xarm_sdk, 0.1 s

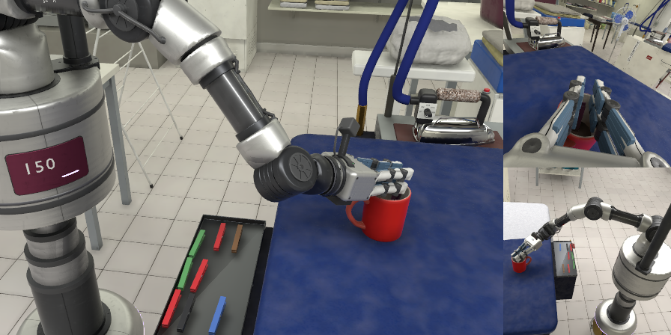R 601 484 1016, 9 95 -31, 100 -9 0, 15. Camera 1045 -168 1471, -69 51 -51, 59 81 1
arm.set_servo_cartesian([600.8, 483.6, 1016.1, 179.5, -71.9, 85.1])
arm.set_gripper_position(107)

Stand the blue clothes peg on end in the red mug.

arm.set_servo_cartesian([599.4, 478.4, 1043.1, 179.4, -71.9, 85.3])
arm.set_gripper_position(128)
